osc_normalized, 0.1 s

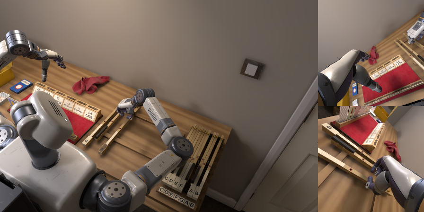R 559 62 58, 0 2 -100, 0 100 2, 5, tips 17 32 106, 18 62 108, 6 43 74, -9 40 66, -21 39 60. L 420 343 330, 0 0 -100, -100 0 0, 96, tips 15 12 123, 21 -106 124, 4 -106 125, -13 -107 122, -28 -104 102. Base. Camera -186 -459 1031, 65 29 -70, 46 -89 6

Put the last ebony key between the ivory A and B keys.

[0.000, 0.090, -0.030, 0.000, 0.000, 0.000, 0.90, 0.000, 0.000, 0.000, 0.000, 0.000, 0.000, 0.000, 0.000, 0.000, 0.000, 0.000, 0.000, 0.000, 0.000, 0.000, 0.000, 0.000, 0.000, 0.000, 0.000, 0.000, -1.00, 0.000, 0.000, 0.000, 0.000, 0.000, 0.000, 0.000, 0.000, 0.000, 0.000, 0.000, 0.000, 0.000, 0.000, 0.000, 0.000, 0.000, 0.000]
